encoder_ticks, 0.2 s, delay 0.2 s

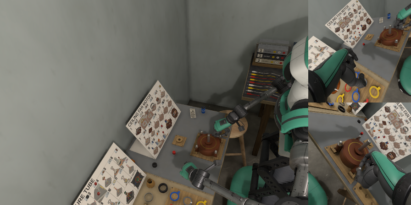R joints 9 34 -52 116 5 -62 37, 348 -41 59, -2 0 -100, 91 40 -2, 1, tips 18 35 106, 18 59 108, 7 44 66, -10 41 59, -21 40 53. L joints 73 88 -95 110 107 -36 -25, 400 319 188, -11 -14 -98, -82 58 1, 31, tips 16 -15 107, 16 -78 108, 6 -44 75, -10 -40 66, -22 -39 59. Torso joints 359. Base. Camera 238 836 1235, 37 -62 -70, -91 -39 -13
2149,2432,1457,3368,2110,1341,2475,1,18,35,106,18,59,108,7,44,66,-10,41,59,-21,40,53,2881,3048,966,3294,3270,1637,1758,31,16,-15,107,16,-78,108,6,-44,75,-10,-40,66,-22,-39,59,359,0,0,2048

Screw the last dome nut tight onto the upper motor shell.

2058,2242,1499,3326,1795,1104,2785,0,19,40,103,20,53,105,7,45,64,-10,41,57,-21,41,51,2881,3047,966,3295,3266,1637,1763,31,16,-15,108,16,-78,108,6,-44,75,-10,-40,66,-21,-39,59,359,0,0,2048
